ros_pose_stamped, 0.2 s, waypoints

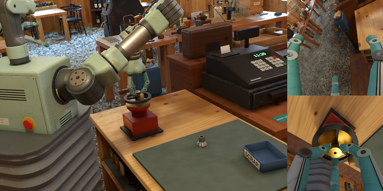R 435 -218 1069, 0 0 -100, -62 -79 0, 23, tips 0 -19 146, 17 10 146, -17 9 146. L 419 239 1302, 82 -29 -50, -39 -91 -11, 142, tips 0 82 147, 71 -41 147, -71 -41 147. Base. Camera -832 -773 1590, 86 36 -36, 35 -93 -10
right_pose: {position: {x: 0.4348, y: -0.2180, z: 1.0693}, orientation: {x: 0.945, y: -0.327, z: -0.001, w: 0.001}}
right_gripper: {position: 0.0230}
right_thumb: {thumb_x: 0.0000, thumb_y: -0.0194, thumb_z: 0.1465}
right_index: {index_x: 0.0169, index_y: 0.0096, index_z: 0.1464}
right_middle: {middle_x: -0.0171, middle_y: 0.0095, middle_z: 0.1463}
left_pose: {position: {x: 0.4190, y: 0.2390, z: 1.3015}, orientation: {x: 0.842, y: -0.201, z: 0.498, w: 0.052}}
left_gripper: {position: 0.1421}
left_thumb: {thumb_x: 0.0000, thumb_y: 0.0820, thumb_z: 0.1466}
left_index: {index_x: 0.0711, index_y: -0.0411, index_z: 0.1465}
left_middle: {middle_x: -0.0711, middle_y: -0.0410, middle_z: 0.1465}
base: {forward: 0.0000, left: 0.0000, turn_left: 0.000}

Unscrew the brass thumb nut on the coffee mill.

right_pose: {position: {x: 0.4349, y: -0.2181, z: 1.0710}, orientation: {x: 0.970, y: 0.241, z: -0.001, w: -0.001}}
right_gripper: {position: 0.0093}
right_thumb: {thumb_x: 0.0000, thumb_y: -0.0064, thumb_z: 0.1405}
right_index: {index_x: 0.0007, index_y: -0.0010, index_z: 0.1374}
right_middle: {middle_x: 0.0004, middle_y: 0.0016, middle_z: 0.1374}
left_pose: {position: {x: 0.4191, y: 0.2388, z: 1.3017}, orientation: {x: 0.842, y: -0.201, z: 0.498, w: 0.052}}
base: {forward: -0.0002, left: -0.0001, turn_left: 0.000}
